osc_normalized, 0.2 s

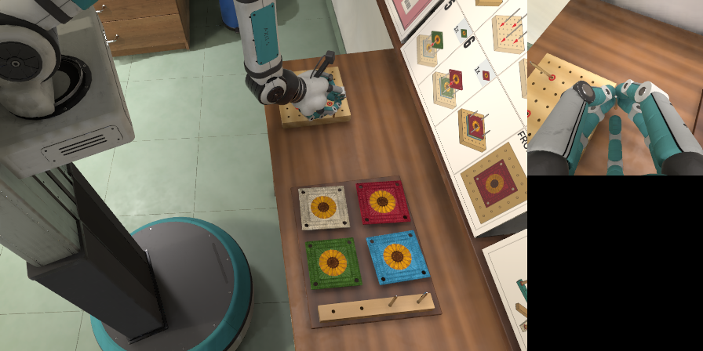R 630 24 929, 75 12 -65, -43 -67 -61, 25, tips 0 -12 146, 13 -4 147, 7 8 148, -23 31 147, -9 -2 148. Camera 242 -611 1755, 14 51 -85, 93 -37 -6

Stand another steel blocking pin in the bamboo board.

[0.089, 0.251, -0.036, -0.003, 0.008, 0.068, 0.72, 0.000, 0.000, 0.000, 0.000, 0.000, 0.000, 0.000, 0.000, 0.000, 0.000, 0.000, 0.000, 0.000, 0.000, 0.000]
